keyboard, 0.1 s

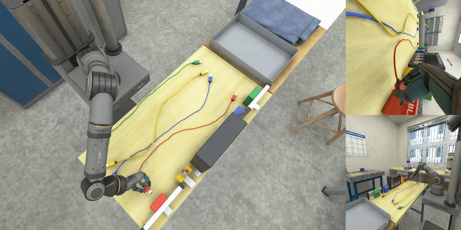R -83 827 27, 46 78 -43, 68 0 74, 7, tips 13 25 104, 13 52 105, 6 37 55. Base. Camera 1695, 2 93 37, 100 -2 0

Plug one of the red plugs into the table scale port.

> d4 s4 x7
